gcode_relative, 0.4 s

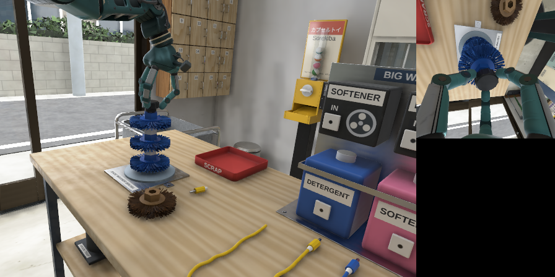R 600 172 218, -21 9 -97, -89 38 23, 44, tips 0 -29 152, 27 16 153, -26 15 152. Base. Camera 182 -497 366, 66 69 -30, 73 -68 7

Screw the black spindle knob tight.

G91 G1 X-1.3 Y0.4 Z0.2 A0.5 B0.2 C-32.9 S26.4
M100 (thumb) 0.0 12.9 -5.5
M100 (index) -19.6 -10.5 -8.7
M100 (middle) 17.6 -10.6 -8.6
